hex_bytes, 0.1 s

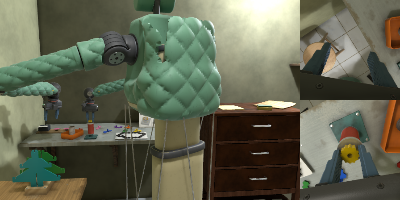R -455 416 1753, 0 100 0, -100 0 9, 30. L -671 351 1559, -22 96 19, 64 0 77, 66. Base. Camera 553, 0 15 99, 100 0 0

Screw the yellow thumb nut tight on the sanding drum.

800800800800800A46FFE800800800800800800676800800800
